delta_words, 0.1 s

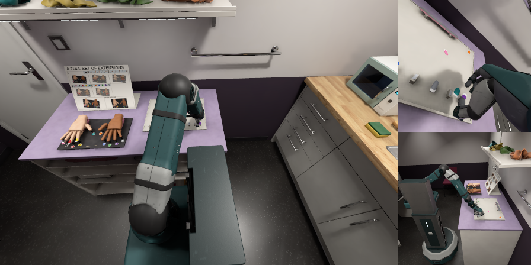R -1 756 685, 1 100 -1, 22 0 97, 19, tips 16 23 106, 17 71 108, 6 44 74. Base. Head -94 52. Camera 781, 0 78 62, 100 0 0

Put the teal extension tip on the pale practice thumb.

R left 4 down 16 away 4 tipleft 1 open 1t500500500i500500500m500500500 B500500500
